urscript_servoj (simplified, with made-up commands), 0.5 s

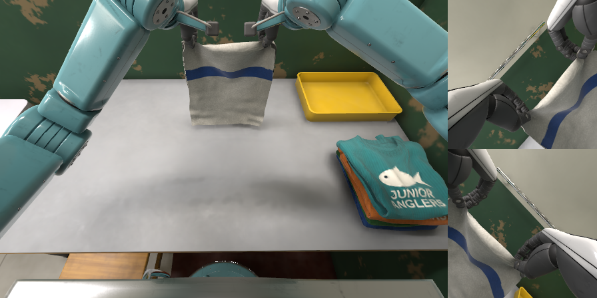R joints 85 28 -62 105 31 -87 57, 616 -97 294, 34 0 -94, 93 10 34, 0, tips 17 43 123, 23 55 125, 4 53 124. L joints 71 13 -42 103 16 -95 40, 617 75 292, 34 0 -94, -94 10 -33, 0, tips 16 -42 122, 18 -54 124, 4 -52 123. Torso joints 270. Base. Head 0 56. Camera 154 0 532, 56 0 -83, 0 -100 0
right: servoj([1.4877, 0.4873, -1.0877, 1.8359, 0.5475, -1.5101, 0.9903])
right: rq_move(255)
right: set_thumb([0.017, 0.043, 0.123])
right: set_index([0.023, 0.055, 0.125])
right: set_middle([0.004, 0.053, 0.124])
left: servoj([1.2352, 0.2314, -0.7402, 1.7944, 0.2792, -1.6576, 0.6916])
left: rq_move(255)
left: set_thumb([0.016, -0.042, 0.122])
left: set_index([0.018, -0.054, 0.124])
left: set_middle([0.004, -0.052, 0.123])
set_torso([0.270])
set_base([0.000, 0.000, 0.0000])
set_head([0.0005, 0.9797])

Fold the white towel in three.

right: servoj([1.4861, 0.4887, -1.0879, 1.8410, 0.5463, -1.5124, 0.9927])
right: set_thumb([0.018, 0.064, 0.113])
right: set_index([0.020, 0.040, 0.118])
right: set_middle([0.005, 0.048, 0.121])
left: servoj([1.2328, 0.2324, -0.7407, 1.7996, 0.2780, -1.6599, 0.6932])
left: set_thumb([0.019, -0.062, 0.113])
left: set_index([0.020, -0.038, 0.117])
left: set_middle([0.004, -0.049, 0.121])
set_head([0.0007, 0.9784])
